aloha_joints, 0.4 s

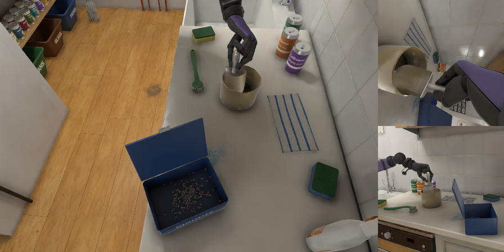R joints -59 23 88 50 -46 -79, 475 423 179, 69 -29 -66, 42 91 4, 10, tips 16 34 122, 23 59 122, 7 58 123, -8 29 64, -17 31 57. Torso joints 522. Base. Camera 1048 345 710, -53 -7 -85, -10 99 -3
[-1.031, 0.402, 1.538, 0.865, -0.795, -1.378, 0.10, 0.016, 0.034, 0.122, 0.023, 0.059, 0.122, 0.007, 0.058, 0.123, -0.008, 0.029, 0.064, -0.017, 0.031, 0.057, 0.522, 0.000, 0.000, 0.000]

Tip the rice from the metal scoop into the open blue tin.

[-0.903, 0.410, 1.556, 0.542, -1.010, -1.123, 0.00, 0.019, 0.055, 0.114, 0.022, 0.051, 0.120, 0.006, 0.049, 0.119, -0.008, 0.029, 0.063, -0.016, 0.030, 0.058, 0.522, 0.000, 0.000, 0.000]
